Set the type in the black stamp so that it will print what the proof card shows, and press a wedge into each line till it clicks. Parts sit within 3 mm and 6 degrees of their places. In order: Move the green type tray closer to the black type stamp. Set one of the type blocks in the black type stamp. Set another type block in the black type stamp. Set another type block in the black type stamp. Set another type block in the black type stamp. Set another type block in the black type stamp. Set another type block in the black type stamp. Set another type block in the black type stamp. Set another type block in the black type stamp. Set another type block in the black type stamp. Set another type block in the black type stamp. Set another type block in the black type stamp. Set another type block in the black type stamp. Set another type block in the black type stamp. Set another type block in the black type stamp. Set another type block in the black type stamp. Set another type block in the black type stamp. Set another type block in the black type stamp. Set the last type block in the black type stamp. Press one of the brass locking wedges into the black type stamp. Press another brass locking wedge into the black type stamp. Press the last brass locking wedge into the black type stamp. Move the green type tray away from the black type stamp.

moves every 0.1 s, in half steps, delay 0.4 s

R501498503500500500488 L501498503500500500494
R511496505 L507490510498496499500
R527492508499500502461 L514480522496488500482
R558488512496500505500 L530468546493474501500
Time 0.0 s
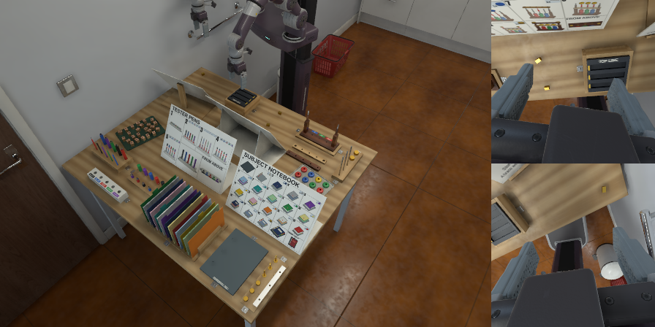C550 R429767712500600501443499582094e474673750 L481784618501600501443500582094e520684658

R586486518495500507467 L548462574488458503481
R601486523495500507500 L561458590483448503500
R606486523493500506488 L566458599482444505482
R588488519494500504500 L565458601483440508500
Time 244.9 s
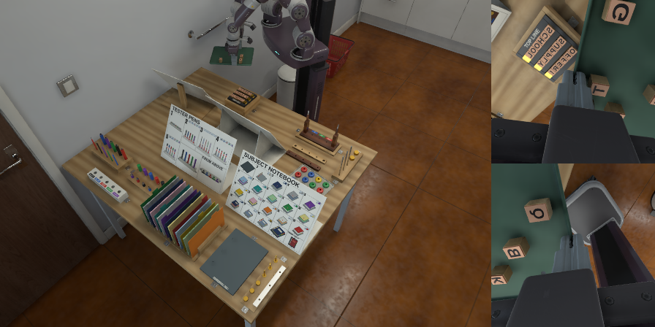C550 R483793716499600500508500600003e517687752 L478793674499600500509500600002e531691678

R502494501
hold
hold
hold
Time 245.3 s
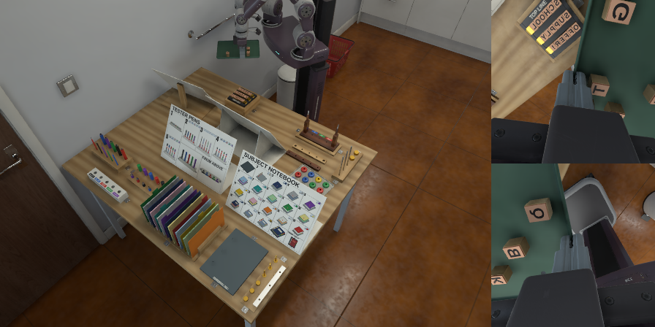C550 R488784716500600500498500600003e524684758 L488783674499600500499500600002e543685679

B498502499
B495505498
B491509496
B486512494
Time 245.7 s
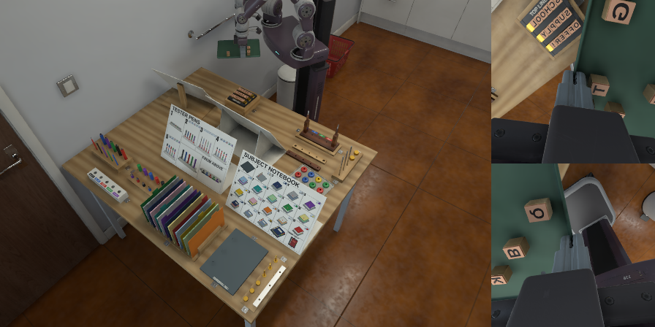C550 R488783716500600500498500600003e524684759 L488783674500600500498500600002e544684679

B482516492
B479520491
B475524489
L502498496 B472527488
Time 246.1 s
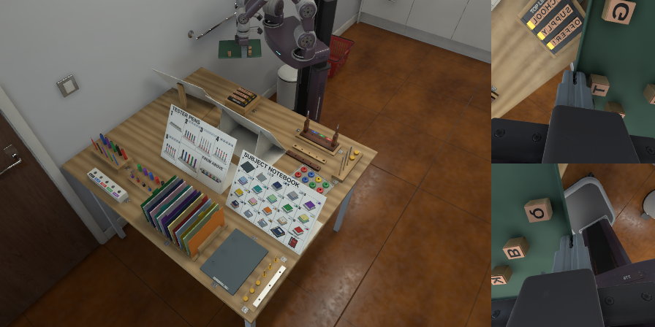C550 R491783715500600500498500600003e527684758 L491783673500600500499500600002e546684678

B468530486
B465533485
B462536483
B460539482
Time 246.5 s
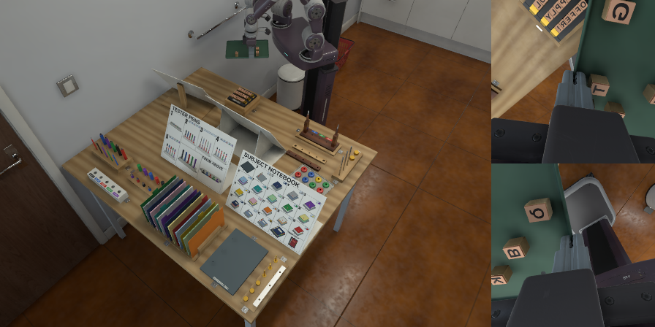C550 R503783713500600500501500600003e539684755 L501783671500600500502500600002e556684674

B457542481
B453545480
B451546479
B450548478
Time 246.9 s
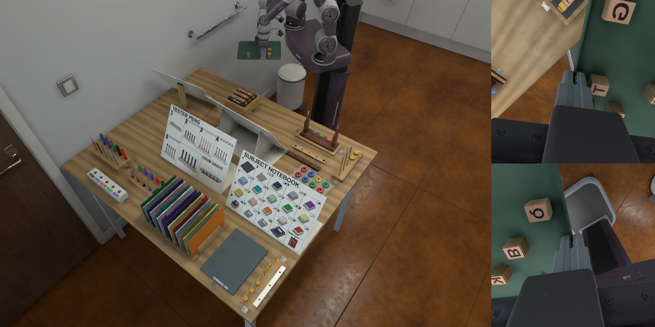C550 R522783709500600500506500600003e558684750 L518783667500600500506500600002e572684668

B449549477
R500500500 B447552476
B446552476
B445553476
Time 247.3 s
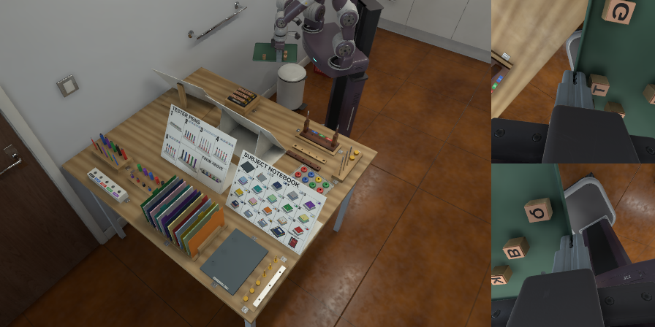C550 R546783702500600500512500599003e584684741 L540783660500600500512500599002e593684658

B444553476
B444554475
B444554475
B444554476
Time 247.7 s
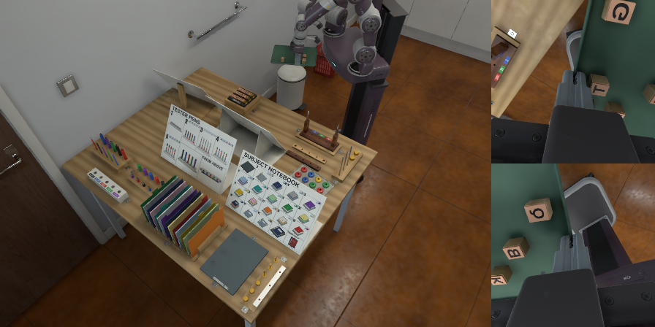C550 R573783692500600500519500598003e613684728 L564783651500600500519500598002e616684646

B444554476
B446553476
B447552476
B448550477
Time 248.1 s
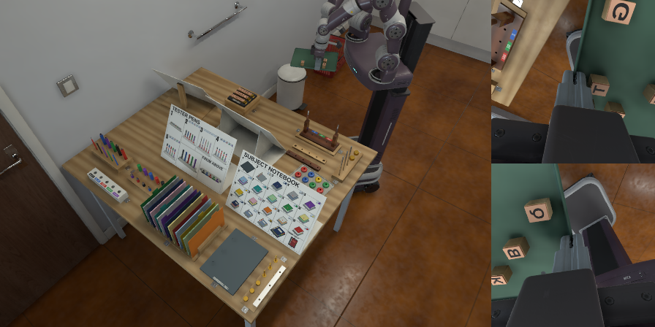C550 R601783680500600500526500597003e643684713 L588783640500600500526500597002e640684631

B449549478
B451547479
B453545479
B455543480
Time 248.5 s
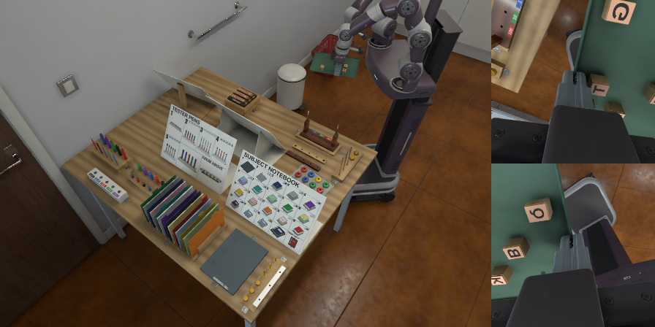C550 R627783666500600500532500595003e671684696 L612783626500600500533500594002e663684614

B458540481
B461538483
B464535484
B467532485
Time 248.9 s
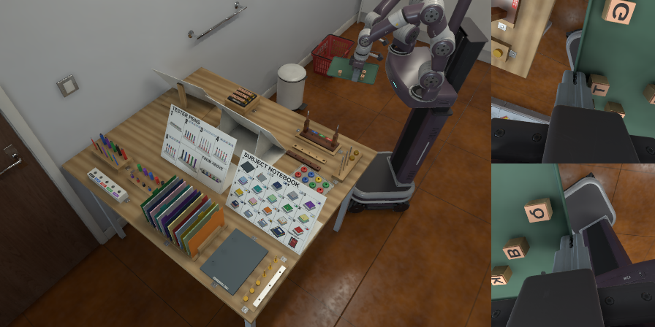C550 R649783652500600500538500592003e695684680 L631783614500600500539500592002e682684598

B470528487
B473524489
B477521490
B481518491
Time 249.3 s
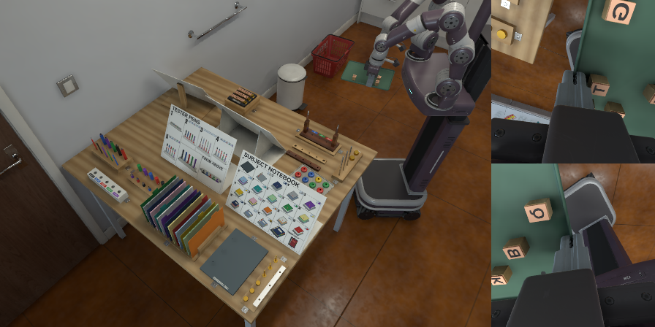C550 R665783640500600500543500590003e714684665 L646783603500600500543500590002e697684584

B485514494
B489511496
B493507497
hold
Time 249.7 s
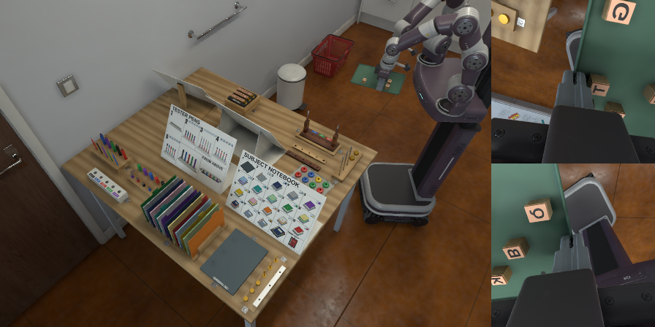C550 R676783632500600500545500589003e727684655 L656783596500600500546500589002e707684574

B499502499
B499504498
B499508497
B498512496
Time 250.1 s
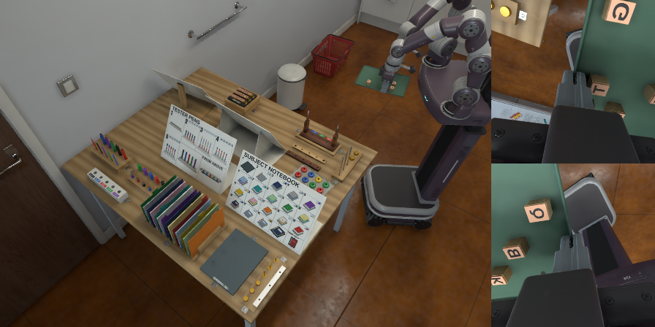C550 R680783629500600500546500589003e732684650 L659783592500600500547500588002e711684570

B497515494
B496519492
B496522491
B496526490
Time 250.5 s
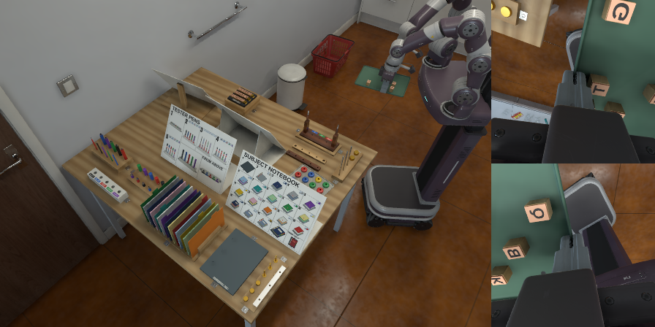C550 R680783628500600500547500588003e732684648 L659783592500600500548500588002e711684568

B495529488
B494533487
B494536486
B493540485
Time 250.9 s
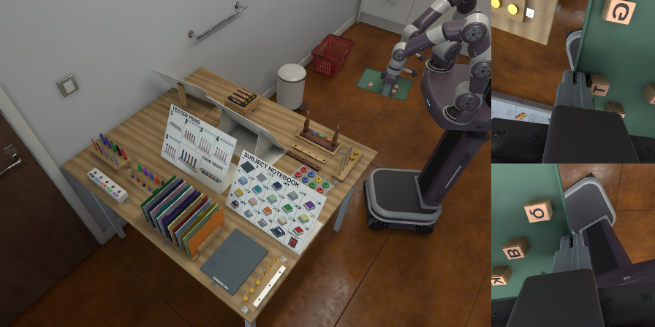C550 R682783621500600500549500587003e734684641 L660783585500600500550500587002e711684562

B493542483
B492545482
B492548481
B491551480
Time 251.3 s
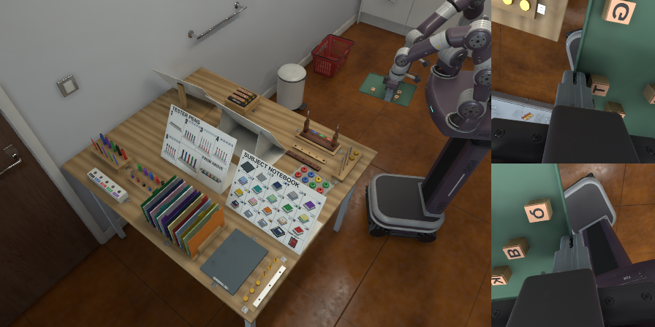C550 R683783610500600500552500585003e736684628 L660783574500600500553500585002e710684550

B491554478
B490557477
B490559477
B490561476
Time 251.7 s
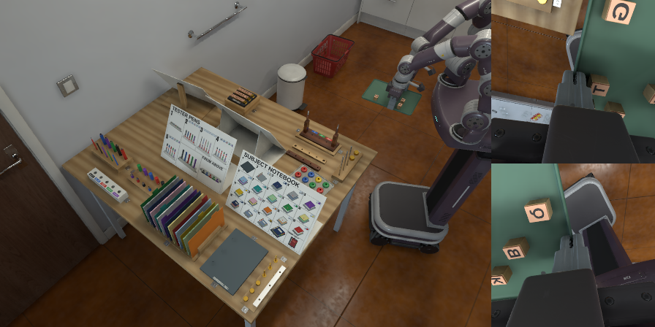C550 R685783594500600500557500582003e739684610 L660783560500600500557500582002e709684533

B490564475
B489566474
B489568473
B489570472
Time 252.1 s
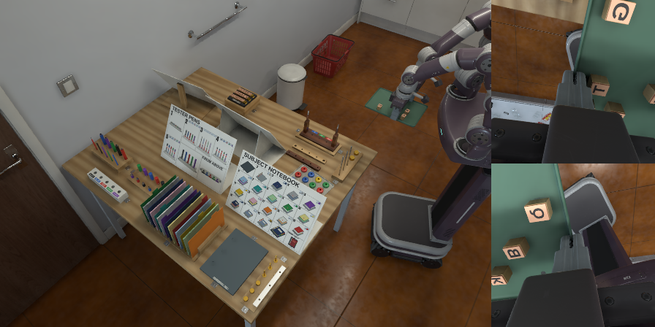C550 R686783574500600500562500578003e741684588 L659783542500600500563500578002e706684513

B488571472
B488572472
B488574471
B488576470
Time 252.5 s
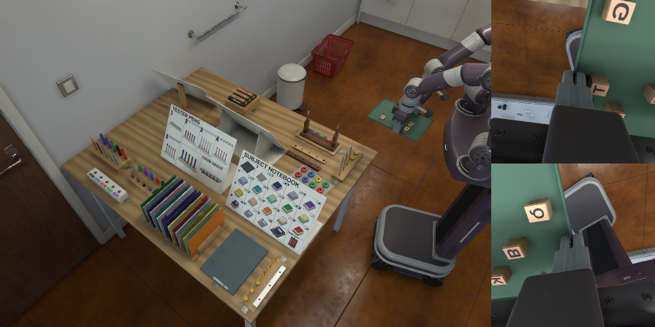C550 R686783555500600500567500574003e741684561 L656783524500600500568500574002e700684489

B488576470
B488577469
B487577469
B487578469
